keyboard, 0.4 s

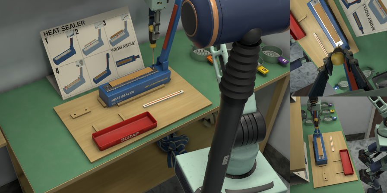R 50 779 1266, 0 100 0, -33 0 94, 31. Camera 1806, 1 66 75, 100 -2 0

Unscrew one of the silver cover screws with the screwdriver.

> a1 w3 e51 x31
